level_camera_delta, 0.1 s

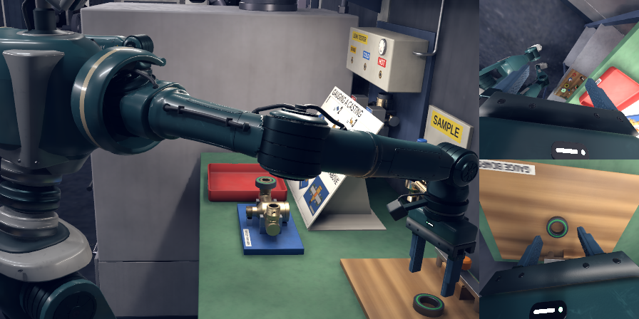R 348 469 746, 0 100 1, -38 -1 93, 68. L -263 371 1319, -2 100 -1, 93 2 37, 110. Base. Camera 545, 1 33 94, 100 -3 0

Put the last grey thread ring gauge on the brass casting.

R506502491500495499500 L500500500 B500500500
